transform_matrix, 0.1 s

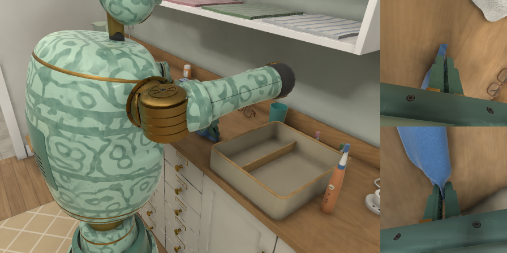R 437 -10 40, 47 -1 -89, 88 -2 47, 6. L 441 228 40, 46 -1 -89, 89 -2 46, 3. Base. Camera -200 -707 600, 52 70 -49, 81 -58 3
right matrix: 0.023 0.885 0.465 0.437 1.000 -0.021 -0.009 -0.010 0.002 0.465 -0.885 0.040; gripper: 0.006
left matrix: 0.018 0.885 0.465 0.441 1.000 -0.017 -0.008 0.228 0.001 0.465 -0.885 0.040; gripper: 0.003
base: 0.000 0.000 0.000

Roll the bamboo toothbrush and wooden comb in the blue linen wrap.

right matrix: 0.023 0.898 0.440 0.429 1.000 -0.021 -0.010 -0.009 0.000 0.440 -0.898 0.037
left matrix: 0.018 0.902 0.432 0.433 1.000 -0.018 -0.006 0.228 0.002 0.432 -0.902 0.037; gripper: 0.005
